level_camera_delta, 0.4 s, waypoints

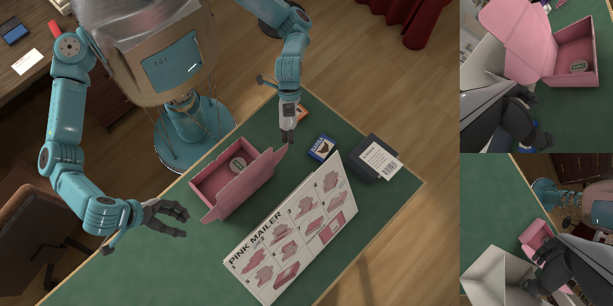R -201 889 164, 79 52 -32, -10 63 77, 42, tips 15 18 125, 21 75 125, 5 75 125. L 93 1030 500, 7 99 13, -3 -13 99, 69, tips 15 -5 125, 21 -89 125, 4 -89 126. Base. Camera 1949, -8 92 37, 100 9 0

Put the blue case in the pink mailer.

R500500500500500500499t500499500i500500500m500500500 L592491453480447501501t500500500i500500500m500500500 B500500500
